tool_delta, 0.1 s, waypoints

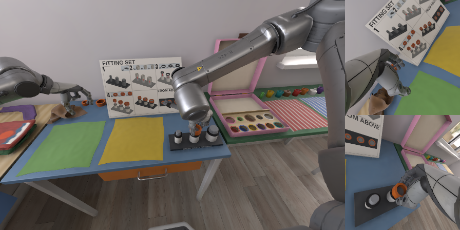R 101 403 359, -1 100 0, 61 1 80, 39, tips 14 22 134, 27 78 135, 7 78 135, -11 46 60. L -420 367 461, 0 100 0, -38 0 -93, 67, tips 12 -10 134, 26 -93 136, 7 -93 135, -11 -44 71. Base. Head -8 42. Camera 1250, 0 67 74, 100 0 0

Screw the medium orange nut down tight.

R502500500499500594486t505545482i496476493m499479491r500499501 L500500500500500500500t499500500i500500500m500500500r500499499 B501500501 E501500
